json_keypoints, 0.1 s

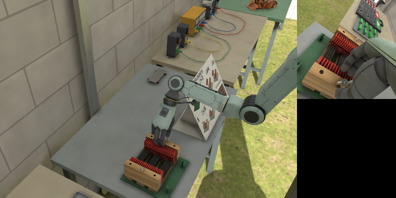R 436 331 949, 0 0 -100, -38 92 0, 39, tips 20 27 149, 31 85 150, 9 85 150, -14 48 80. Base. Camera -283 936 1942, 63 -45 -63, -57 -82 1
{"arm": {"points": [436.7, 331.2, 1069.3, 447.9, 303.8, 949.2, 425.0, 358.6, 949.3], "thumb": [20.1, 26.8, 148.6], "index": [30.7, 85.3, 149.7], "middle": [8.5, 85.5, 149.7], "ring": [-13.8, 48.1, 79.9]}, "base": [0.0, 0.0, 0.000]}

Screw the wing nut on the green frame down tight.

{"arm": {"points": [436.9, 331.1, 1069.5, 445.4, 310.2, 949.4, 428.0, 352.0, 949.5], "thumb": [19.6, 35.6, 148.6], "index": [30.6, 76.5, 149.7], "middle": [8.5, 76.7, 149.7], "ring": [-13.8, 48.1, 79.6]}, "base": [-0.1, 0.0, 0.000]}
